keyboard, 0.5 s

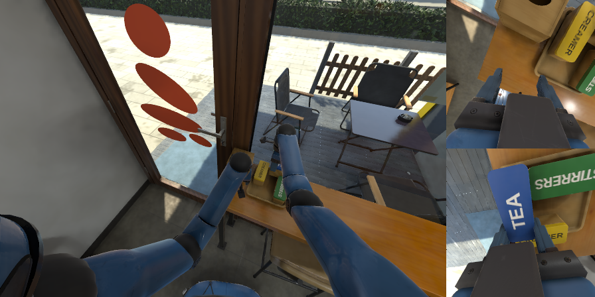R 263 709 543, 0 100 0, -40 0 -92, 48. L 68 678 431, 4 95 30, 99 0 -15, 70. Base. Camera 1741, 0 73 68, 100 0 0

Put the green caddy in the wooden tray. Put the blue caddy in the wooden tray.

R> f20 x10
